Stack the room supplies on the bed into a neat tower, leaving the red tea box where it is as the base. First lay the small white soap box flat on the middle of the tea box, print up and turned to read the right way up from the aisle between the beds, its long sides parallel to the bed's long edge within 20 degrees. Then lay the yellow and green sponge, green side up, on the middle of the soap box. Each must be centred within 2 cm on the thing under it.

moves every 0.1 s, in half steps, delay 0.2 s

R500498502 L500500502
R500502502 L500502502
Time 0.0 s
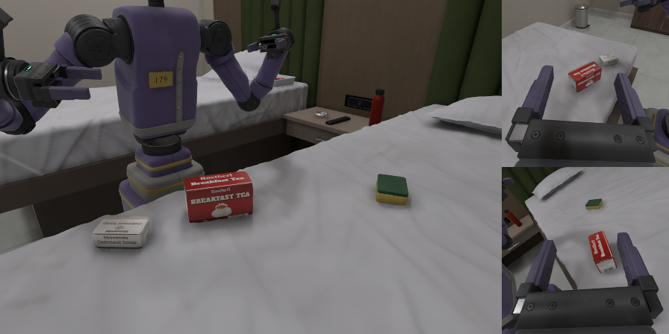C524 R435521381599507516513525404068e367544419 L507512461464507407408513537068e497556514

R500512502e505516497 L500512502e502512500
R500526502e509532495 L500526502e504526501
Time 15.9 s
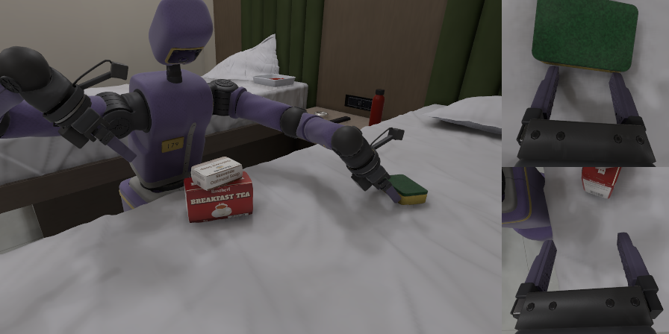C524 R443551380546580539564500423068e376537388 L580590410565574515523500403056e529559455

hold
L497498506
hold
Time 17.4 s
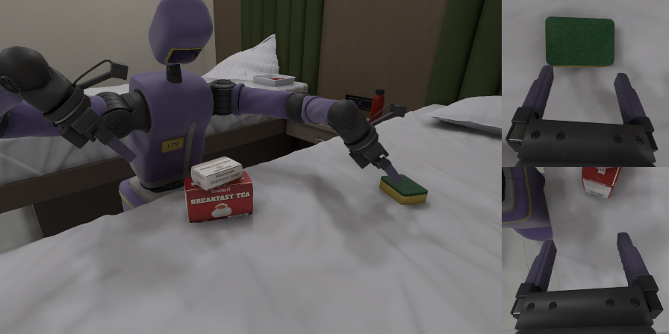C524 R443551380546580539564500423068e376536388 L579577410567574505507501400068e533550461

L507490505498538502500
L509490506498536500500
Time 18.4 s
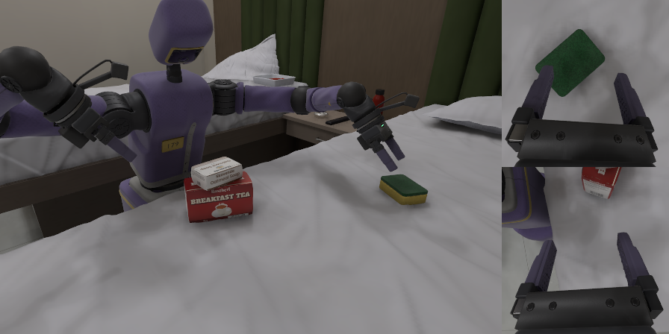C524 R443551380546580539564500423068e376536388 L584572411553574460440500420068e537550481

L507496507498538500500
L507496507498536500500
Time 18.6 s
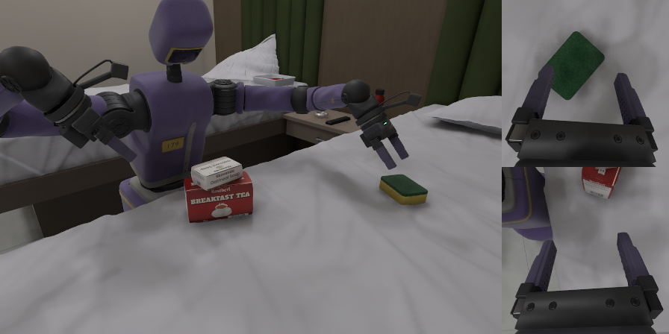C524 R443551380546580539564500423068e376536388 L585571412547575453429500430068e538550483

L507496507500536500500
L507500507500538500500
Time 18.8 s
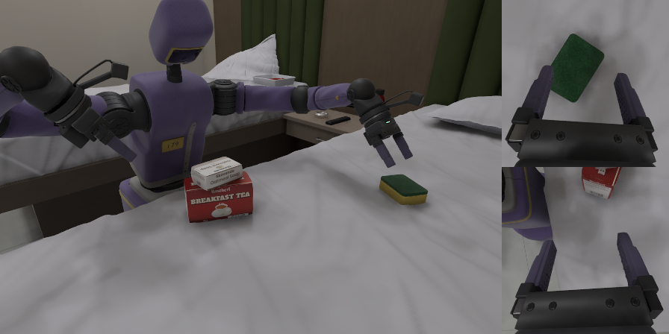C524 R443551380546580539564500423068e376536388 L586571413540574446419500441068e538550485

L505502505500538500500
L503504505500534498500
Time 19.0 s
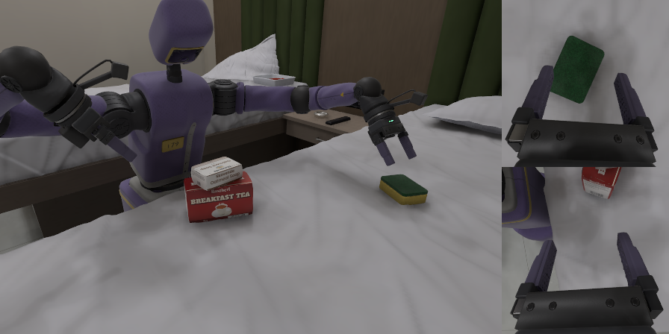C524 R443551380546580538564500423068e376536388 L587571413531574441412500453068e538550485

L501506504500528498500
L499508504500520500500
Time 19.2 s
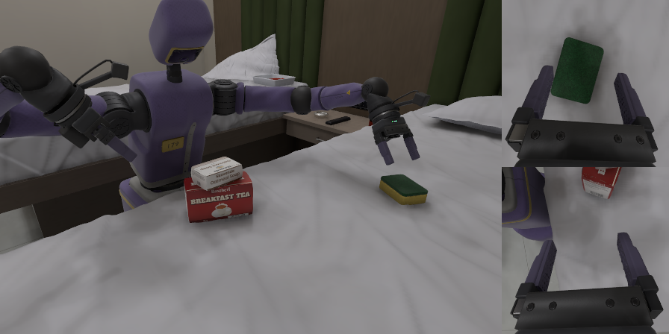C524 R443551380546580538564500423068e376536388 L588571414523574437406500466068e538550483

L498506502500514500500
L498504502
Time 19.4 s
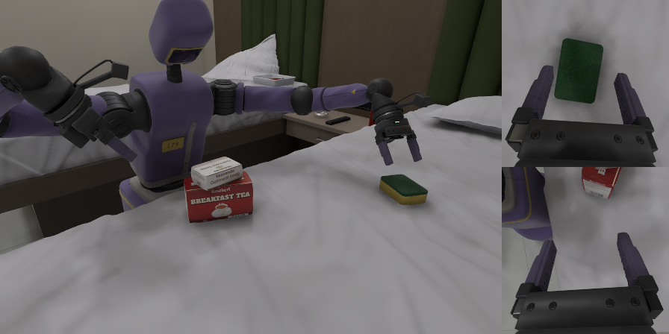C524 R443551380546580538564500423068e376536388 L588572414517574435403500475068e537549480

hold
hold
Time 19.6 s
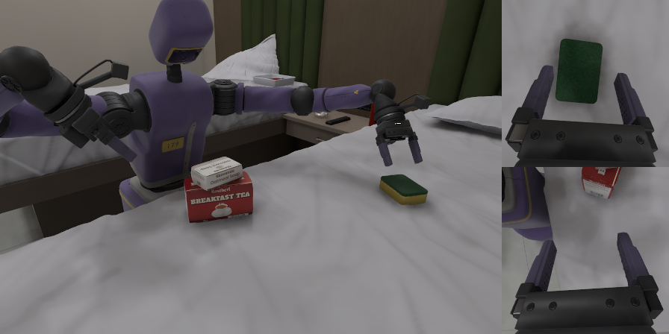C524 R443551380546580538564500423068e376536388 L588573414514574435402500479068e537549479

hold
L498510500
L500524498
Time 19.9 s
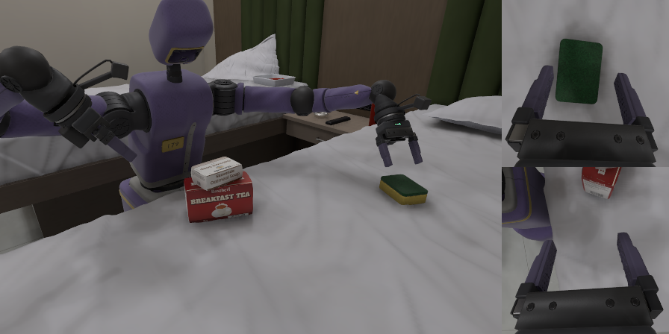C524 R443551380546580538564500423068e376536388 L588573414514574435402500479068e537549478

L505540495
L508550491
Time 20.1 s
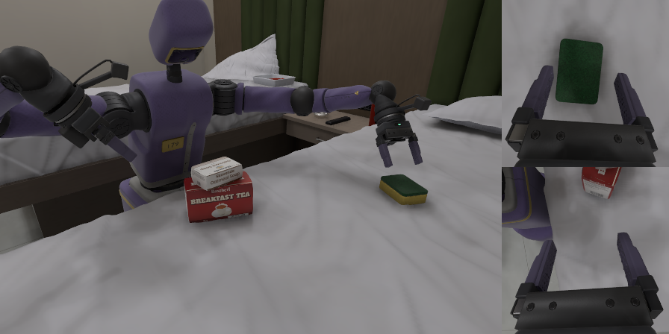C524 R443551380546580538564500423068e376536388 L588574414514574435402500479068e537550478

L503548492
L499538494
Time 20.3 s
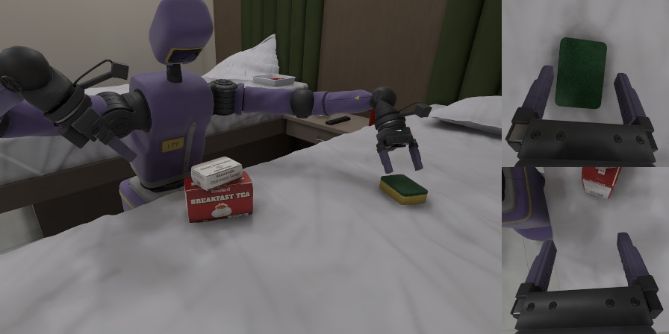C524 R443551380546580538564500423068e376536388 L589579413514574435402500479068e537551476

L497530495
L496524497
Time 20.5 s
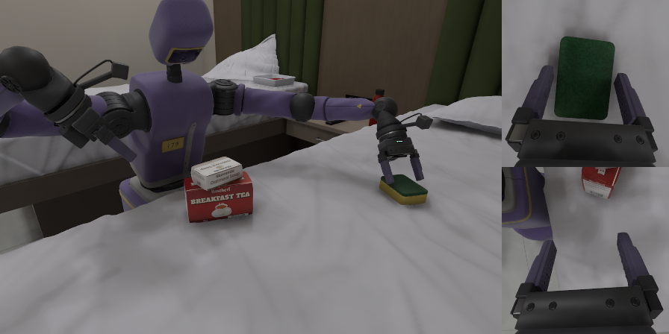C524 R443551380546580538564500423068e376536388 L590585412514575435402500479068e536553474

hold
L493500503
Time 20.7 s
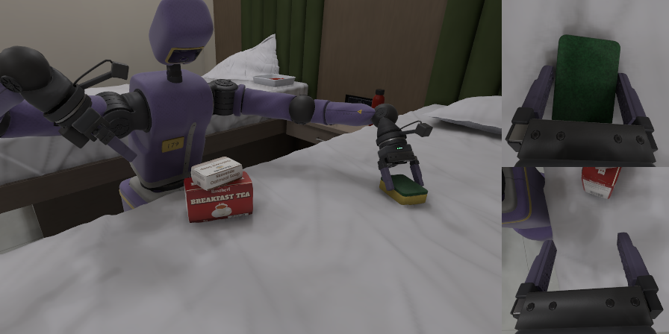C524 R443551380546580538564500423068e376536388 L591588411514574435402500479068e536554472

hold
L495498503500500500484
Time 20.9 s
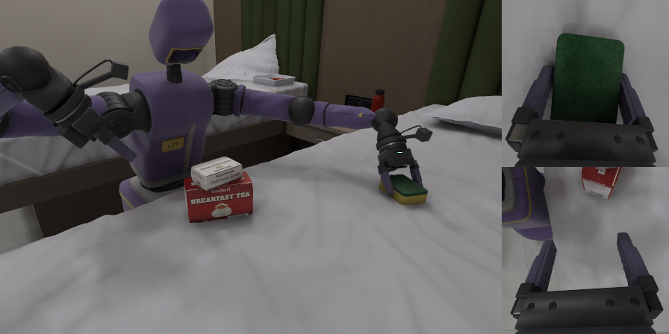C524 R443551380546580538564500423068e376536388 L591590410514574435402500479068e536555471

L495498503
L493498503
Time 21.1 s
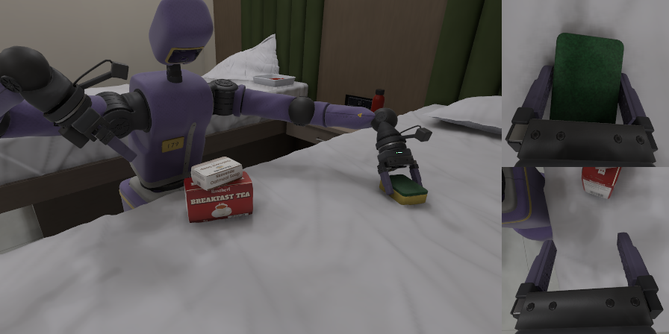C524 R443551380546580538564500423068e376536388 L591590410514574435402500479068e536555471

L493500503500500500497
hold
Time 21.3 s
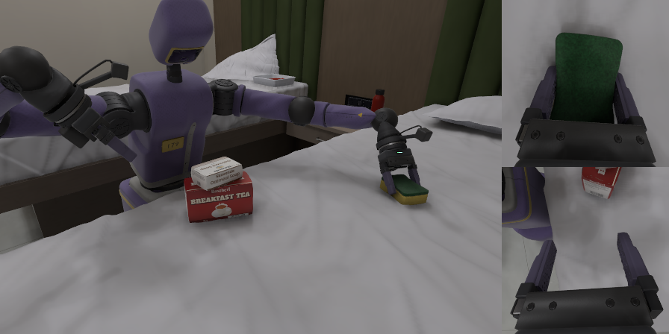C524 R443551380546580538564500423068e376536388 L591590410514574435402500479057e536555471

hold
L495496503
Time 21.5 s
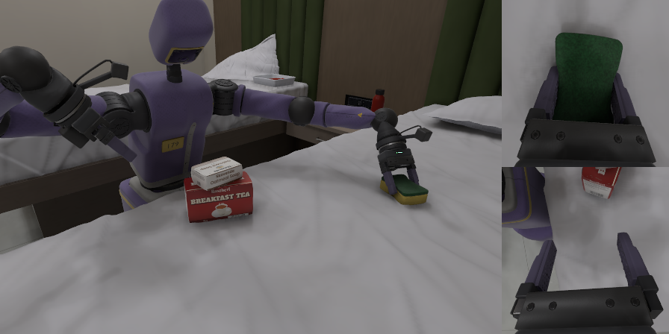C524 R443551380546580538564500423068e376536388 L591590410514575435402500479052e536555471

L493494503
L493494503
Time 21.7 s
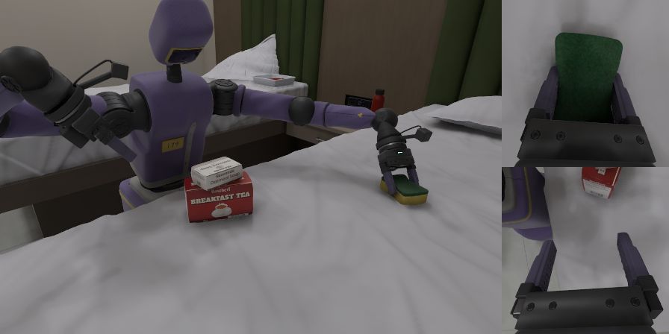C524 R443551380546580539564500423068e376536388 L591590410514575435402500479052e536555471

hold
hold
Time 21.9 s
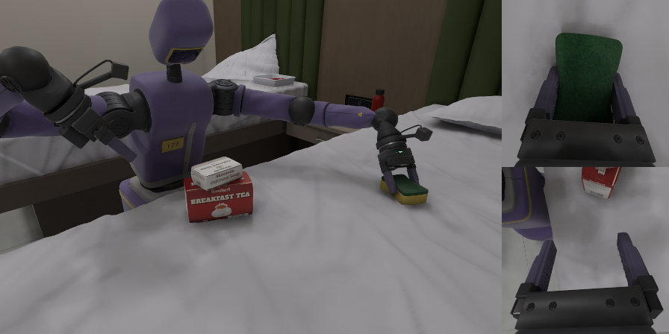C524 R443551380546580539564500423068e376536388 L591590410514575435402500479052e536555471

L493492503
L491482503
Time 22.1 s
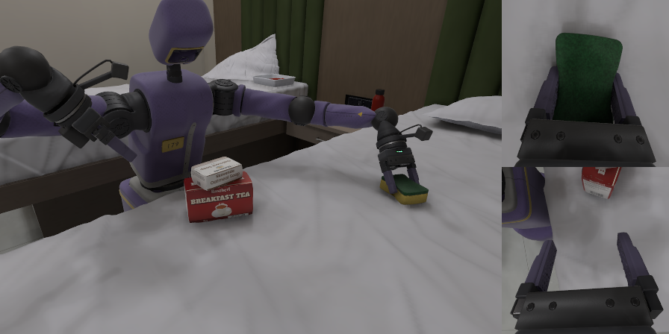C524 R443551380546580538564500423068e376536388 L591589410514575435402500479052e536555471

L488472502500502500500
L484468501500504500500
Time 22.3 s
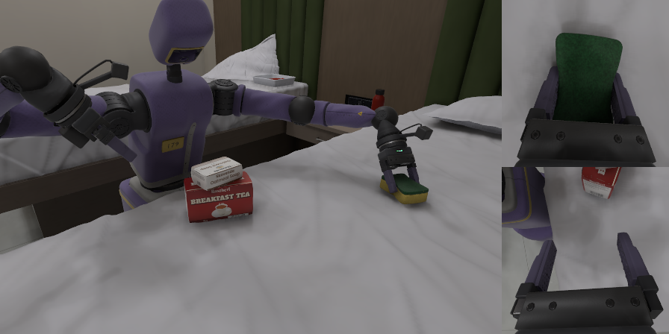C524 R443551380546580539564500423068e376536388 L590588410514575435402500479052e536554471

L484472501
L488480502498504500500
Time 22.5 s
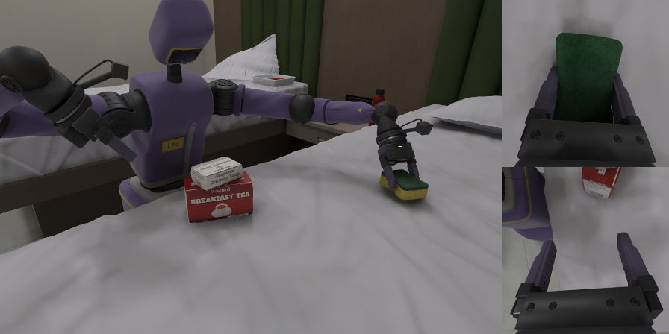C524 R443551380546580539564500423068e376536388 L590585410513575435402500480052e536554472

L489490502
hold
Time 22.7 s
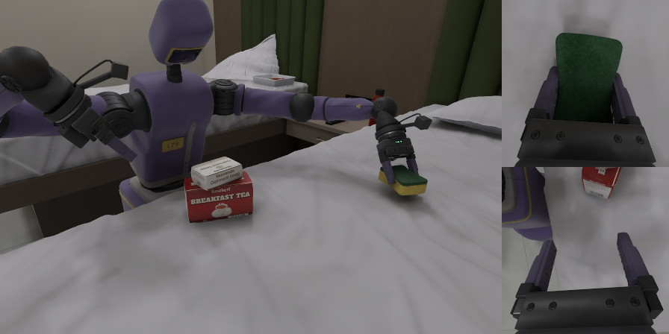C524 R443551380546580539564500423068e376536388 L588583410512575435402500481052e536553474

hold
hold
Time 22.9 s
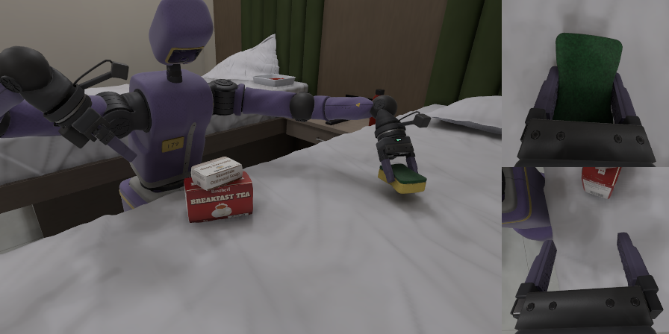C524 R443551380546580539564500423068e376536388 L588582410512574434402500483052e537553474

hold
hold
L494498501
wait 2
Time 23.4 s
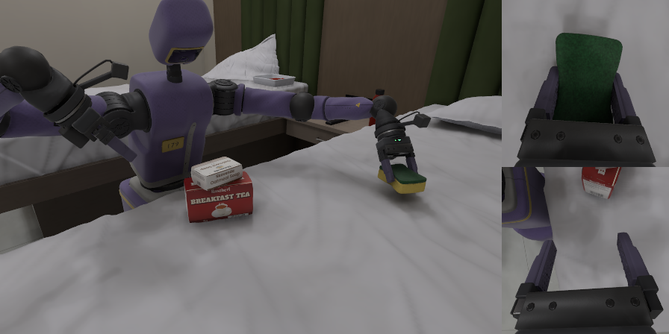C524 R443551380546580539564500423068e376536388 L588582410512574434402500483052e537553475

hold
L489488502500502500500
